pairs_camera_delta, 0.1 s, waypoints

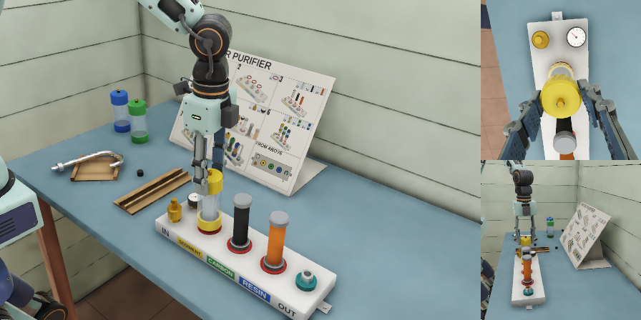R -61 35 837, -5 85 52, 46 -44 77, 51. Base. Camera 1471, 4 -85 -52

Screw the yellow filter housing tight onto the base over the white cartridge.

position x=+0 y=+0 z=-1 rotation rx=-1.6 ry=+32.5 rz=+19.9 grip=-11 | base forward=+0 left=+0 turn_left=+0.0
